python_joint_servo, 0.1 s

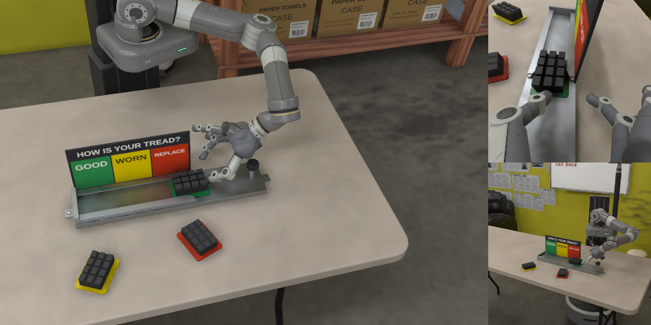R joints -59 103 -94 92 23 104 134, 567 -59 51, -27 -69 -67, -94 33 5, 63, tips 0 -44 176, 30 125 157, 0 42 178, -30 125 157. Torso joints 808. Base. Camera 1528 -684 1301, -54 42 -73, 57 82 5
arm.servo_j([-1.031, 1.797, -1.649, 1.598, 0.404, 1.811, 2.331])
arm.gripper.move(0.063)
arm.move_thumb(0.000, -0.044, 0.176)
arm.move_index(0.030, 0.125, 0.157)
arm.move_middle(0.000, 0.042, 0.178)
arm.move_ring(-0.030, 0.125, 0.157)
torso.move(0.808)
base.move(0.000, 0.000, 0.000)

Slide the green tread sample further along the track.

arm.servo_j([-1.024, 1.804, -1.646, 1.637, 0.429, 1.776, 2.313])
arm.move_thumb(0.000, -0.045, 0.176)
